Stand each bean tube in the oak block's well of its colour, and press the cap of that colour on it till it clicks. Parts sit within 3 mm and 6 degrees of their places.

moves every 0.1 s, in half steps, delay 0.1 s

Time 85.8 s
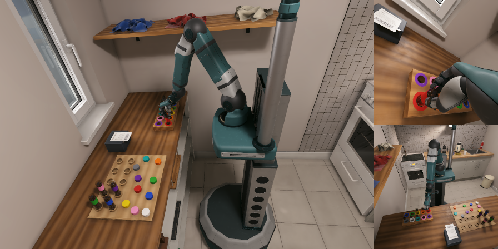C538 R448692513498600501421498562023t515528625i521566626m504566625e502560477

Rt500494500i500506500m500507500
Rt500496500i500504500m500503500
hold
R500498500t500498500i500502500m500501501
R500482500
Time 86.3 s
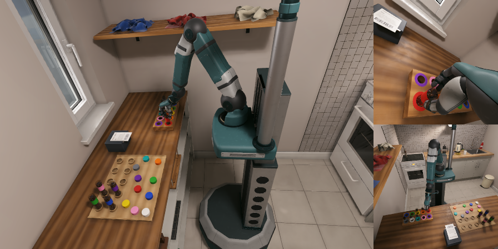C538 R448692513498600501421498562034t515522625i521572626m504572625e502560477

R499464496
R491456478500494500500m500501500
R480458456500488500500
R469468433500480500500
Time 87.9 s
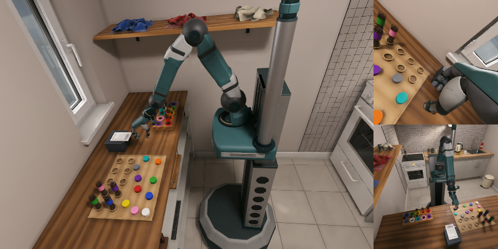C538 R420679451499600500400499506038t515521625i521573626m504573626e501555450

R453498394498478501500
R455498393498478501500
R453498394500480500500
R454498396500480500500
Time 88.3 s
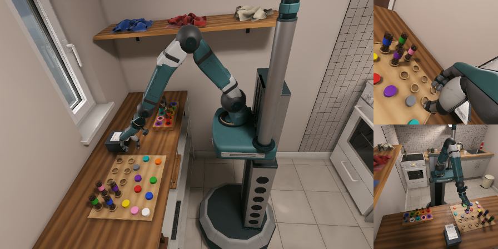C538 R410679429499600500401499488038t515521625i521573626m504573626e495558443

R457500397500482500500
R457502397498484501500
R458504400498484501500
R463510412500486500500
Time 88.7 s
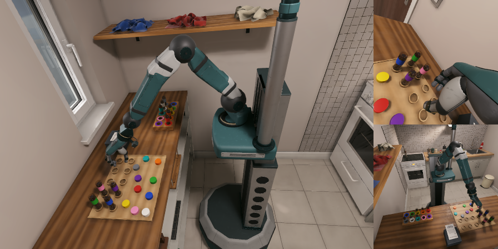C538 R400678407500600500403500474038t515521625i521573626m504573626e488564435

R468518426498490501500
R481524452499494503500
R491524473499496503500
R496514489
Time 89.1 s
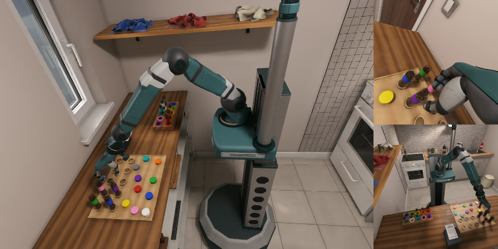C538 R393682392500600500406500466038t515521625i521573626m504573626e482571428

hold
R502500499500500500500
hold
R500502500
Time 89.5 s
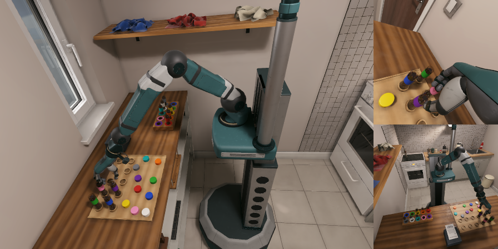C538 R393684390500600500406500466038t515521625i521573626m504573626e481573427

R500512500
R502524499
R502532499
R503534501
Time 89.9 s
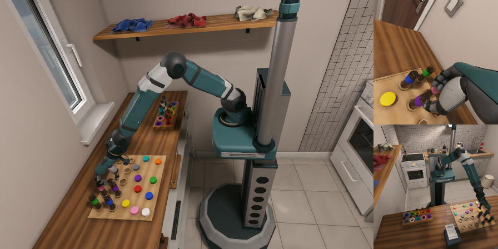C538 R393687390500600500406500466038t515521625i521573626m504573626e480574426

R501530502
R500520500
R500510500
R500502500
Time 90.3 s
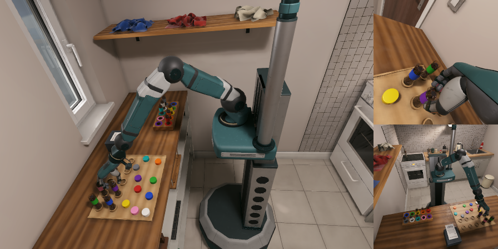C538 R393693390500600500406500466038t515521625i521573626m504573626e477577425

R500500500
Rt500506500i500494500m500494500
hold
Rt500506500i500494500m500494500
Rt500505500i500494500m500494500
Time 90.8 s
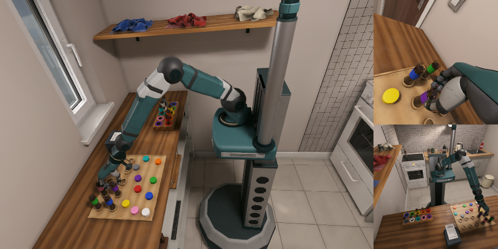C538 R393693390500600500406500466029t515525625i521569626m504569626e477578425

Rt500505500i500494500m500494500
Rt500500499m500497500
Rt501507498i500496498m501498498
Rt501514496i499493497m501497498
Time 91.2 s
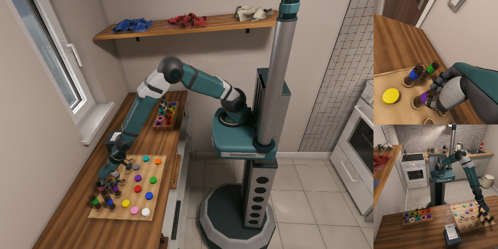C538 R393693390500600500406500466023t515526625i521564626m504564626e477578425

Rt502519495i499491497m500496498
Rt502517495m500495498
Rt501513496i500492497
hold
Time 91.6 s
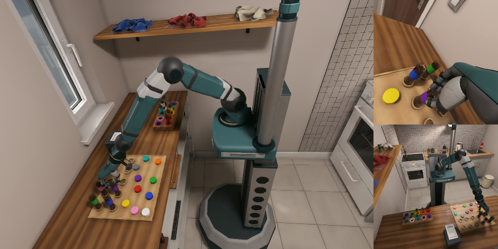C538 R393693390500600500406500466020t515529624i521564625m504565625e477578425

hold
Rt501513497i499492498
hold
R500490500
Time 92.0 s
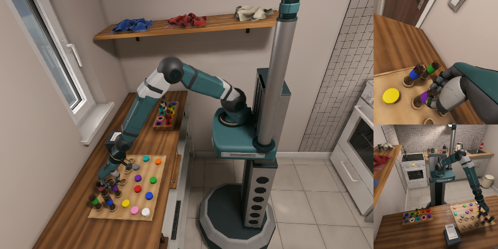C538 R393693390500600500406500466020t515529624i522564625m504565625e477578425

R500472500
R504454509
R509442522500502500500
R513444544500508500500
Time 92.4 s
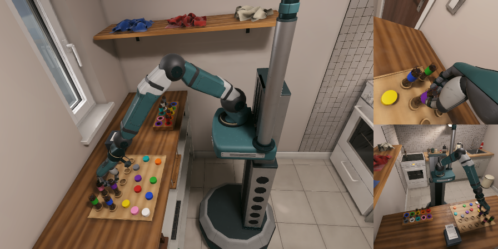C538 R393688391500600500406499466021t515529624i521564625m504565625e479574426

R523456573500512500500
R528470592500514500500
R530482602499518498500
R532492606501520497500t501516495i499490497
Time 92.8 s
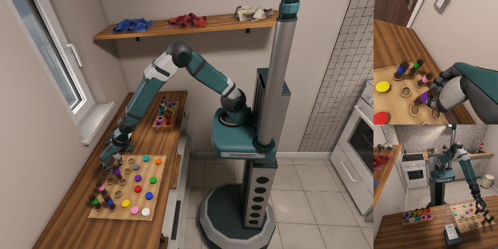C538 R398678405499600500404499473021t515529624i521564625m504565625e487565434

R532496608502518499500
R532496608502520499500
R532496608500522500500t502515496
R530496608500522500500
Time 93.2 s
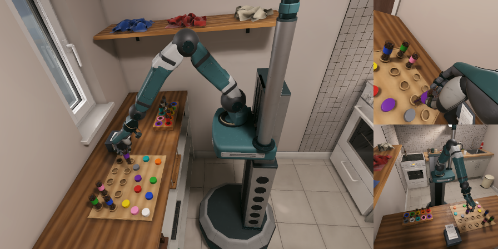C538 R405677427499600500401499488020t515529624i521564625m504565625e493560442

R530496608502522499500
R531496610502522499500
R531498610502524499500
R533498610500524500500
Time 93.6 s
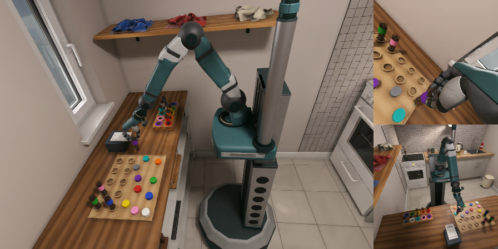C538 R412676450499600500400499505020t515529624i521564625m504565625e498556450

R533496610500526500500
R534496611502526499500
R534496611501524497500
R532496612502526499500
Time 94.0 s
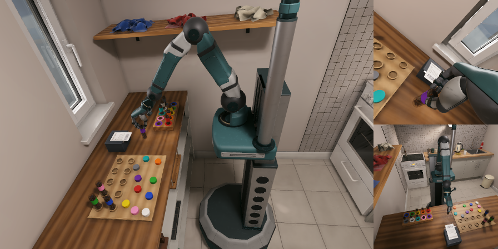C538 R419675473499600500403499524020t515529624i521564625m504565625e503555457

R532496612500526500500
R533500610502526499500
R535504609502524499500
R532512601502522499500
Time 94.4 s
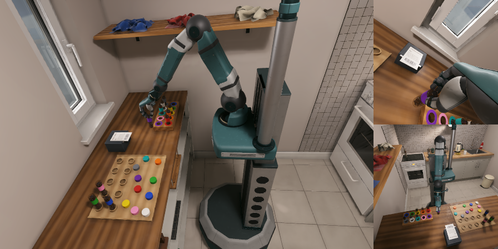C538 R426675496499600499409500542020t515529624i521564625m504565625e505554464

R526524587500518500500
R519532564500514500500
R512532536
R507524517502502499500t501513497i500492498
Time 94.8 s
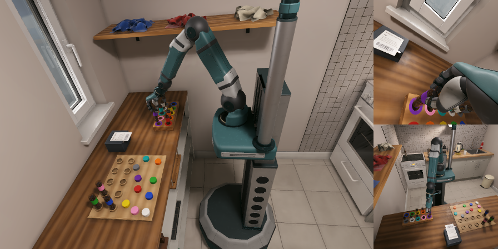C538 R431679513500600499416500555020t515529624i521564625m504565625e503557472

R503510507t501510497i500493498m500496498
hold
R501500502m500496499
hold
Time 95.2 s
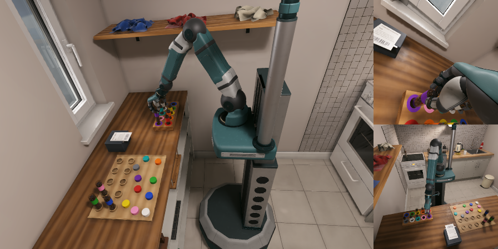C538 R432682516500600500417500556021t515528624i522564625m504565625e501559474

R500502500
R497506499
R497510497
R497512499
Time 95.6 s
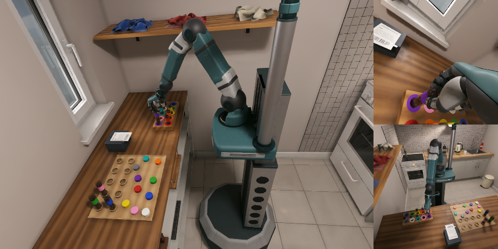C538 R432683516500600500417500555021t515528624i522564625m504565625e500560474

R500514500
R500520500
R500526500
R500528500
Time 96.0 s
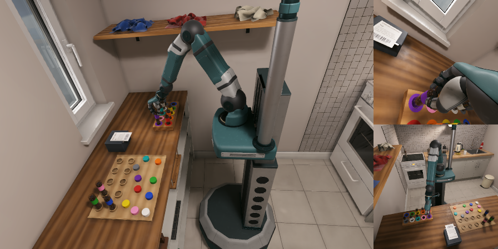C538 R431687515500600500417500555021t515528624i522564625m504565625e498562476

R500524500
R500518500
R502510499
hold
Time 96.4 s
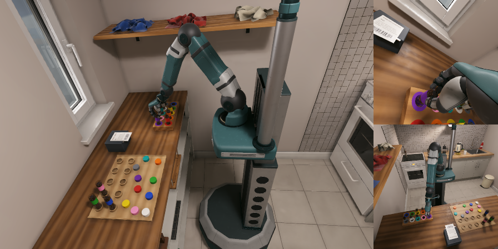C538 R431692515500600500417500555021t515528624i522564625m504565625e495564477

R500500500
hold
hold
Rt500506499i499497499m500498499
Rt500500501i500499500m500499500
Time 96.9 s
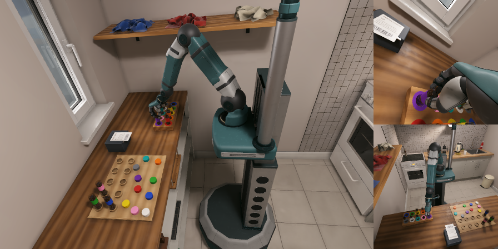C538 R431693515500600500417500555021t515528624i522564625m504565625e495564478

Rt500498500i500502500m500502500
Rt500496500i500504500m500505500
Rt500495499i500507500m500507500
Rt500496500
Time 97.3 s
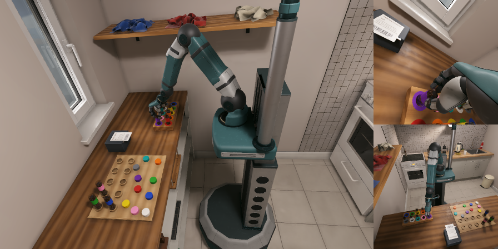C538 R431692515500600500417500555028t515525624i522567625m503568625e495564478

Rt500498500m501502500
hold
R500490500t500498500i499502500m500502500
R499472498
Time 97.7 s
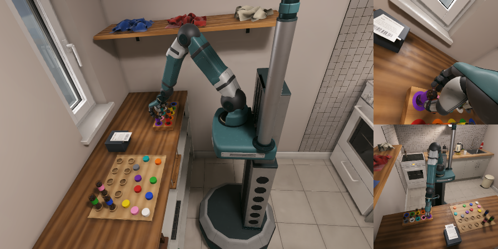C538 R431692515500600500417500555035t515522624i522572625m504572626e495564478

R495460487500498500500i500501500
R487456468500492500500
R473462444500486500500
R462472421500480500500
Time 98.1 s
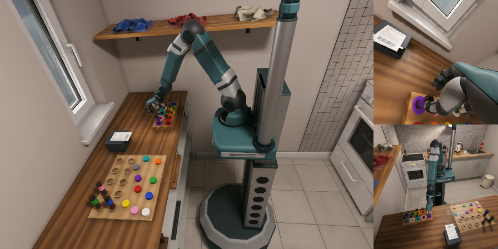C538 R429684511500600500415500552038t515520624i521573625m504574626e499560473

R456482406500476500500
R454490400500476500500
R453496398498476501500
R454498396498476501500
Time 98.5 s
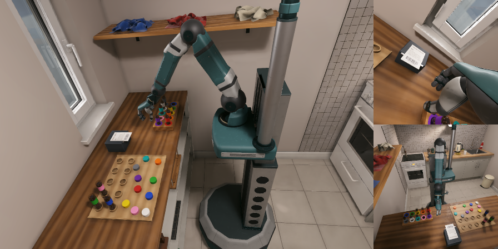C538 R420680491500600501407500536038t515520624i521573625m504574626e499558465

R454498396498476501500
R452496396500476500500
R451496394500476500500
R454498396498478501500
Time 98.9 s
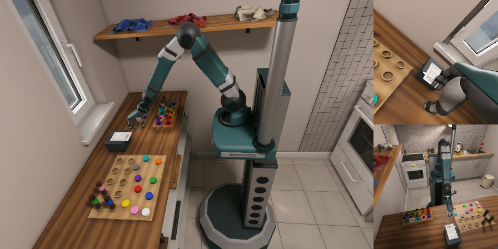C538 R410679469500600501402500518038t515520624i521573625m504574626e495559458

R454498396498478501500
R454496396498478501500
R454498396498480501500
R454498396498480501500
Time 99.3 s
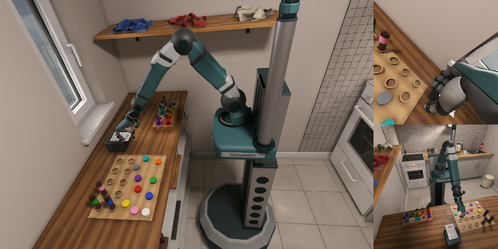C538 R400679447500600500400500502038t515520624i521573625m504574626e490561450

R455498397500480500500
R455496399500482500500
R455496397499482503500
R455498397499484503500
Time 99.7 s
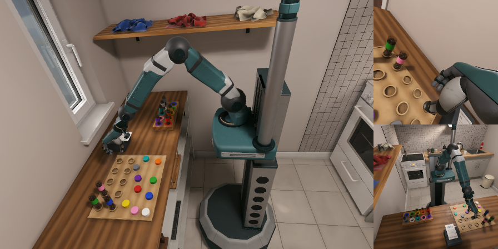C538 R389678423500600500401500485038t515520624i521573625m504574626e483568440

R455500399500484500500
R457502399500484500500
R460508406498486501500
R466514419498490501500
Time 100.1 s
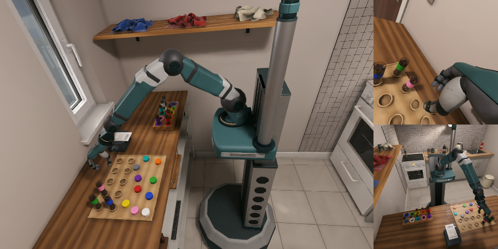C538 R380679404500600500403500475038t515520624i521573625m504574626e478574433

R474520441499492503500
R485524463499494503500
R494518481
R500508494
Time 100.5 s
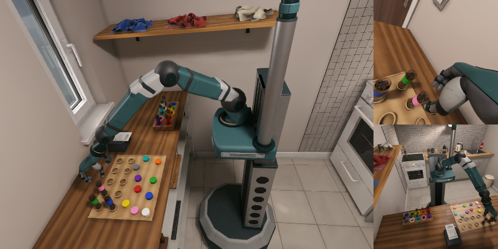C538 R376683392500600500405500470038t515520624i521573625m504574626e473582427

hold
R500500500500500500500
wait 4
R499498503
hold
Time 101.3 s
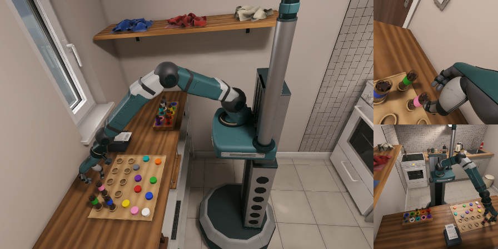C538 R375684392500600500405500470038t515520624i521573625m504574626e472583427

hold
hold
R500514500
R502528499
R502534499
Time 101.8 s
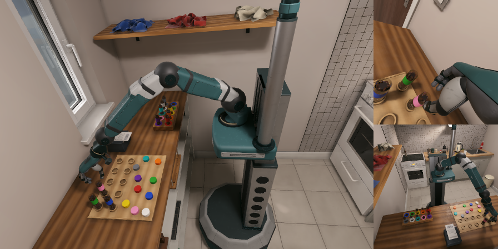C538 R375685392500600500405500470038t515520624i521573625m504574626e472583427

R500534500
R500530500
R500522500
R500510500
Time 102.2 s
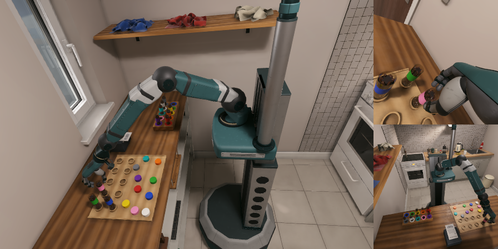C538 R375692392500600500405500470038t515520624i521573625m504574626e470587426

hold
hold
Rt501505500i500495500m500494500
hold
Rt500505500i500495500m500494500
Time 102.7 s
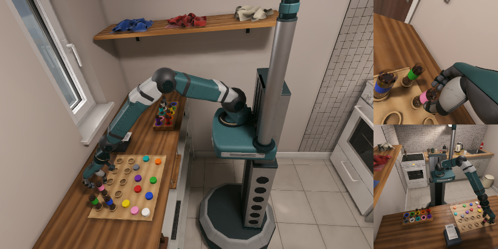C538 R375693392500600500405500470036t515521624i521572625m504572626e469588426

Rt500504500i500495500m500494500
Rt500504500i500495500m500494500
Rt500504500i500495500m500494500
Rt500499500i499500500m500497500
